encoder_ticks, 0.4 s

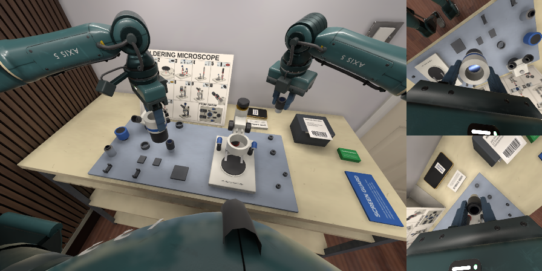R joints 94 28 -84 79 -102 97 -93, 577 -164 1052, 20 -13 -97, -60 -80 -2, 30. L joints 98 50 -85 112 -81 99 19, 415 202 1059, -1 0 -100, 69 72 0, 58. Torso joints 414. Base. Head 10 46. Camera 109 14 1343, 68 12 -72, 17 -99 0
3116,2364,1092,2944,885,3147,986,30,3163,2621,1082,3320,1129,3172,2262,58,414,0,0,2048,2161,2571

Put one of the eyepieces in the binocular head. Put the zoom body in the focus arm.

3120,2487,1091,3152,832,3093,919,0,3198,2467,1094,3246,1162,3187,2504,48,414,0,0,2048,2159,2570
